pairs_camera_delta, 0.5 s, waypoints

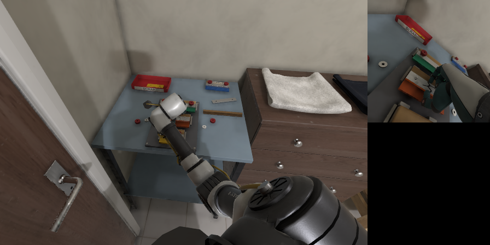R -44 -18 822, -3 63 78, 10 -77 63, 12, tips 18 27 107, 18 64 108, 6 45 63, -10 42 56, -22 41 51. Base. Head -39 44. Camera 611, 2 -70 -72

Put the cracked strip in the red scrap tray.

position x=+0 y=-4 z=-5 rotation rx=-0.6 ry=-1.1 rz=+0.4 grip=-12 thumb thumb_x=+0 thumb_y=+7 thumb_z=-4 index index_x=+2 index_y=-10 index_z=-4 middle middle_x=+0 middle_y=-1 middle_z=+1 ring ring_x=+0 ring_y=-1 ring_z=+0 little little_x=+0 little_y=+0 little_z=+0 | base forward=+0 left=+0 turn_left=+0.0 | head pan=+0.1 tilt=+0.0
